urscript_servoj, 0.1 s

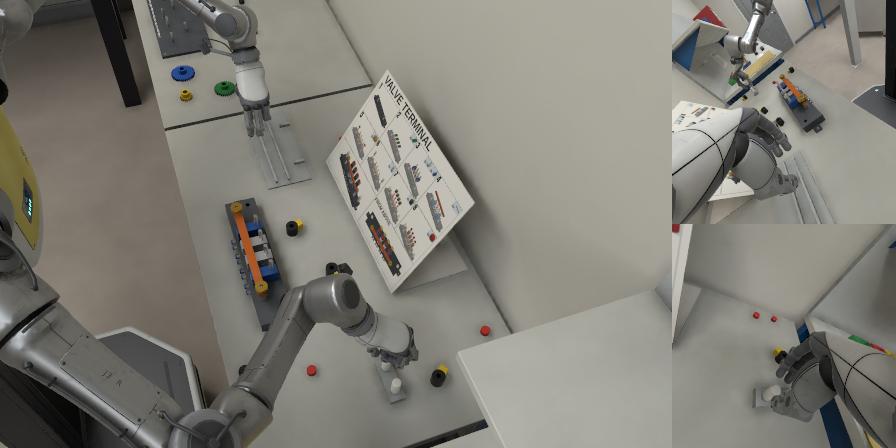R joints 37 51 -60 97 21 -73 91, 670 -331 81, 0 0 -100, 87 -50 0, 27, tips 15 29 134, 25 72 135, 7 72 135, -11 44 71. L joints 63 71 -83 101 121 -45 -68, 566 300 144, 0 0 -100, 0 100 0, 36, tips 14 -25 134, 26 -77 135, 7 -77 135, -11 -43 71. Torso joints 840. Base. Camera 380 -796 1221, 21 56 -80, 95 -32 2
servoj([0.6470, 0.8854, -1.0519, 1.6939, 0.3582, -1.2821, 1.5823]) # right
rq_move(189) # right
set_thumb([0.015, 0.029, 0.134]) # right
set_index([0.025, 0.072, 0.135]) # right
set_middle([0.007, 0.072, 0.135]) # right
set_ring([-0.011, 0.044, 0.071]) # right
servoj([1.1054, 1.2453, -1.4477, 1.7703, 2.1124, -0.7827, -1.1784]) # left
rq_move(167) # left
set_thumb([0.014, -0.025, 0.134]) # left
set_index([0.026, -0.077, 0.135]) # left
set_middle([0.007, -0.077, 0.135]) # left
set_ring([-0.011, -0.043, 0.071]) # left
set_torso([0.840])
set_base([0.000, 0.000, 0.0000])

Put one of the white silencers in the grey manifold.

servoj([0.6440, 0.8823, -1.0535, 1.6892, 0.3525, -1.2780, 1.5841]) # right
set_thumb([0.015, -0.025, 0.134]) # left
set_ring([-0.011, -0.043, 0.072]) # left
set_base([0.000, 0.000, -0.0002])
